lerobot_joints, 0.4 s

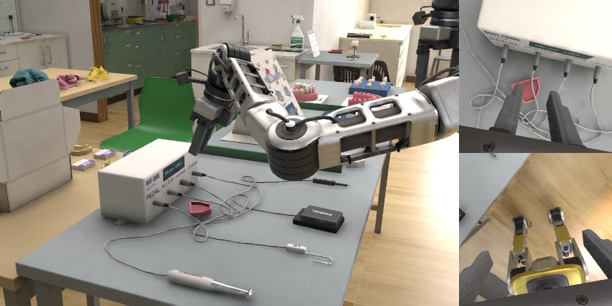R joints 117 20 -78 114 -58 98 -81, 278 -24 301, 0 0 -100, 0 -100 0, 110. L joints 55 61 -35 89 55 -98 47, 512 464 161, 30 21 -93, 57 -82 0, 30. Torso joints 434. Camera -377 977 494, 79 -53 -32, -55 -83 1
{"right_j1.pos": 116.6, "right_j2.pos": 20.3, "right_j3.pos": -78.2, "right_j4.pos": 114.0, "right_j5.pos": -58.3, "right_j6.pos": 97.8, "right_j7.pos": -81.4, "right_grip.pos": 100, "left_j1.pos": 54.7, "left_j2.pos": 61.0, "left_j3.pos": -34.9, "left_j4.pos": 88.9, "left_j5.pos": 54.8, "left_j6.pos": -97.6, "left_j7.pos": 46.7, "left_grip.pos": 27, "t1.pos": 434.4}

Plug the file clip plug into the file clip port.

{"done": true}
